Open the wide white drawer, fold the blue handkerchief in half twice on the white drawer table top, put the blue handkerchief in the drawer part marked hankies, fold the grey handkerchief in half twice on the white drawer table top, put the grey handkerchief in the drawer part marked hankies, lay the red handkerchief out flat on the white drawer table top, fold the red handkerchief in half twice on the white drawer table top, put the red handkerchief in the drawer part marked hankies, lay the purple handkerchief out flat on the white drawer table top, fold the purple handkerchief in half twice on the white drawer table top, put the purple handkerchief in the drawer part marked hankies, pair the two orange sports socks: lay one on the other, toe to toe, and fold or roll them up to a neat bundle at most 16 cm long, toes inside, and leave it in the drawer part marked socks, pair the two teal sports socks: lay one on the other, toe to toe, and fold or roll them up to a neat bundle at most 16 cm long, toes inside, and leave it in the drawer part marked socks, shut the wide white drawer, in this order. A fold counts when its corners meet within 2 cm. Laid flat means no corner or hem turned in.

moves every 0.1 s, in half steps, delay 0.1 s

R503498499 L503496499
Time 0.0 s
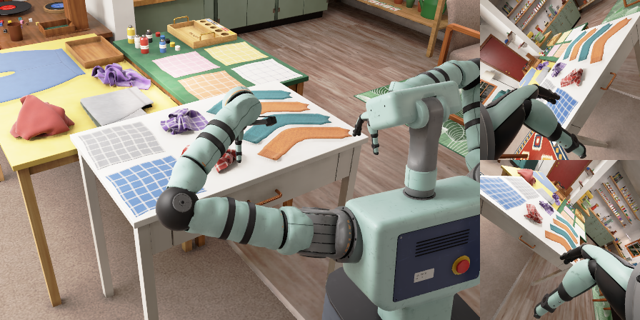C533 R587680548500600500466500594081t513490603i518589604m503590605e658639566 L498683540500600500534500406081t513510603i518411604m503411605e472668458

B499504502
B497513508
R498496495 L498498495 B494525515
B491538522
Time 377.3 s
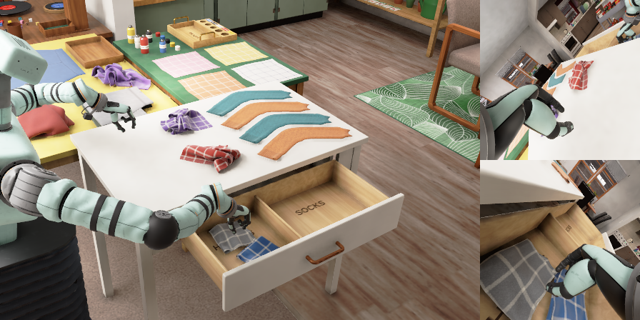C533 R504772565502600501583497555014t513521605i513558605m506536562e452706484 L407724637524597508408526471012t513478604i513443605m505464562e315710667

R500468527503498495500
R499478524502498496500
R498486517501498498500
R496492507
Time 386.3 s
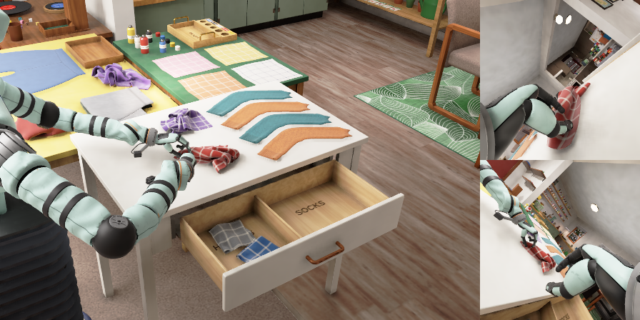C533 R466720565510588546518453586014t513521605i513558605m506536562e433685453 L455747633565576498424565503009t513476604i513445605m505464563e335714637

L446510496500500500500
L446510496t499514501
L446510496
L446510496
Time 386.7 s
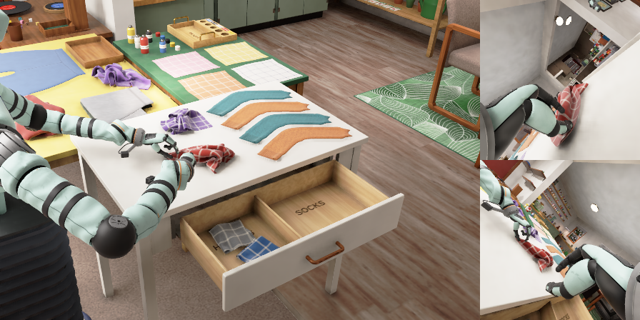C533 R466720565510588546518453586014t513521605i513558605m506536562e433685453 L444747632565576498424565503009t513476605i513445605m505464563e323717638

L446510496t500515501
L445510497
L447510498
L448510496t499515502
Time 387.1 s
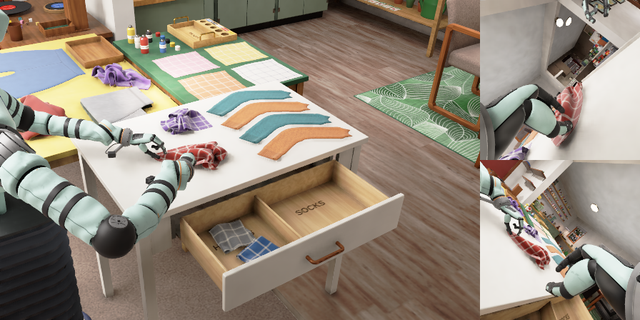C533 R466720565510588546518453586014t513521605i513558605m506536562e433685453 L432747632565576498424565503009t513476604i513445605m505464563e310719639

L446510496t499516502
L446510496
L446510496
L447510498
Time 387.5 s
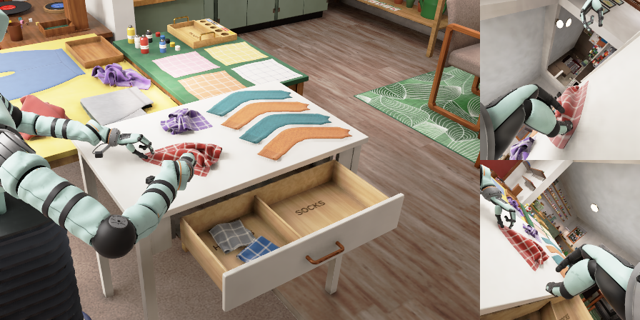C533 R466720565510588546518453586014t513521605i513558605m506536562e433685453 L423747631565576498424565503009t513476604i513445605m505464563e302720639

L447512498
L446512496
L446512496t500517501
L445510497
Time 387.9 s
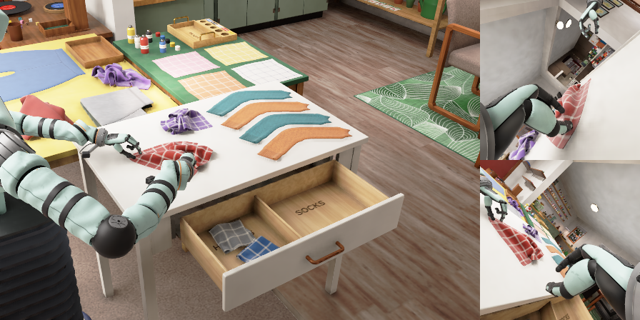C533 R466720565510588546518453586014t513521605i513558605m506536562e433685454 L412747630565576498424565503009t513476605i513445605m505464563e291719638

L447510498
L448510496t500518501
L445512497
L445512497
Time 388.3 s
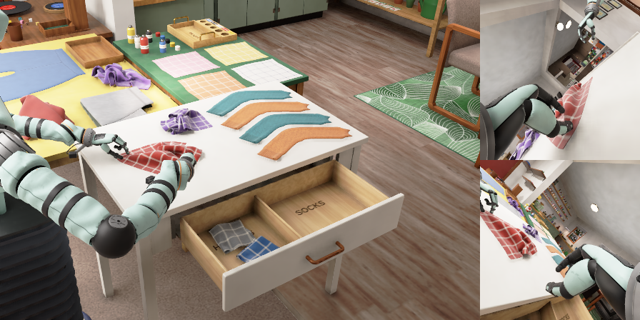C533 R466720565510588546518453586014t513521605i513558605m506536562e433685454 L401747630565576498424565503010t513476604i513445605m505464563e281717636

L447510498t499518501
L448510496
L445512497
L445512497t499518501
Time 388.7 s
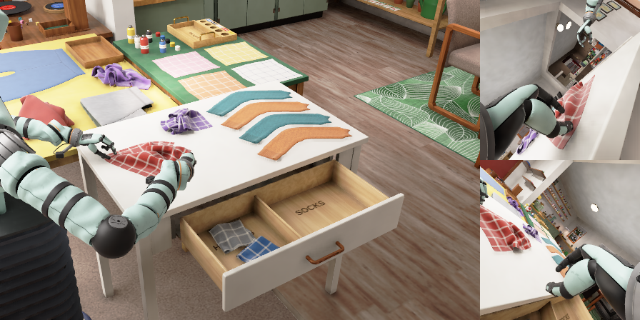C533 R466720565510588546518453586014t513521605i513558605m506536562e433685454 L391747629565576498424565503010t513477604i513445605m505464563e271714634

L447510498
L447510498
L454512497
L465512498
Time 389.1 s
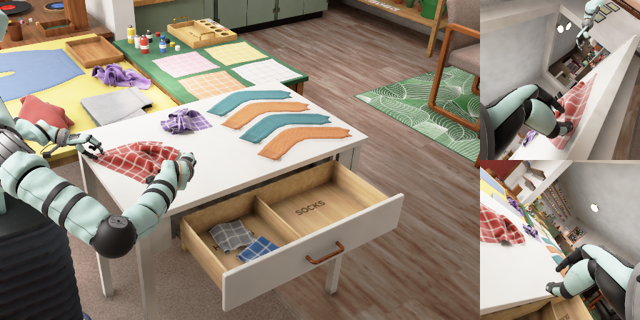C533 R466720565510588546518453586014t513521605i513558605m506536562e433685454 L380747629565576498424565503010t513477604i513445605m505464563e261710631

L478512500t500519502
hold
hold
L496510500
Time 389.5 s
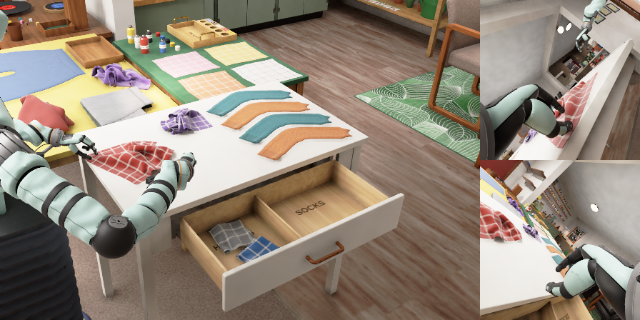C533 R466720565510588546518453586014t513521605i513558605m506536562e434685454 L376747629565576498424565503009t513476604i513445605m505464563e257708629

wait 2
R473504513503500499500 L496508500
R453510528505500498500 L496506500t500520501
R434516539508500497500 L496502500
R421520546511500496500 L496498500
